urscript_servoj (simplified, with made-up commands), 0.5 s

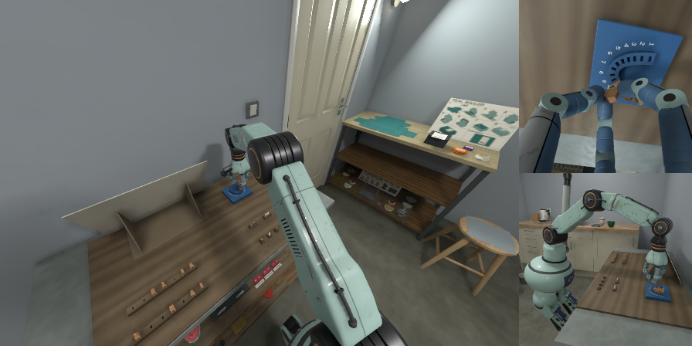R joints 17 42 62 1 69 4, 581 -186 91, -3 -2 -100, 93 -36 -2, 12, tips 0 -10 146, 20 12 146, -8 4 147. Torso joints 239. Base. Camera 41 154 650, 60 -51 -61, -64 -77 0
servoj([0.2966, 0.7290, 1.0748, 0.0255, 1.2044, 0.0631])
rq_move(234)
set_thumb([0.000, -0.010, 0.146])
set_index([0.020, 0.012, 0.146])
set_middle([-0.008, 0.004, 0.147])
set_torso([0.239])
set_base([0.000, 0.000, 0.0000])

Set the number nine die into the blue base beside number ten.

servoj([0.2987, 0.7333, 1.0672, 0.0191, 1.1958, 0.0561])
rq_move(240)
set_thumb([0.000, -0.009, 0.146])
set_index([0.018, 0.011, 0.146])
set_middle([-0.006, 0.004, 0.146])
set_base([0.000, 0.000, 0.0001])
